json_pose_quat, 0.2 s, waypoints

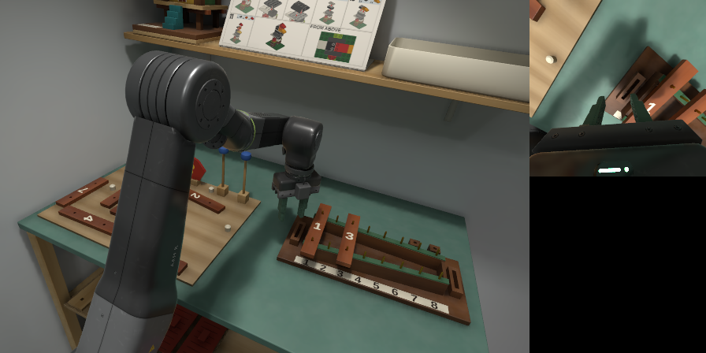R 579 -94 98, 1 0 -100, 70 -72 0, 45. Base. Camera -81 -255 606, 80 30 -51, 40 -91 9
{"arm": {"position": [0.579, -0.094, 0.098], "rotation": [0.001, 0.926, 0.377, 0.003], "gripper": 0.045}, "base": [0.000, 0.000, 0.000]}

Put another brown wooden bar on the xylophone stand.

{"arm": {"position": [0.572, -0.041, 0.093], "rotation": [0.000, 0.865, 0.502, 0.003]}}
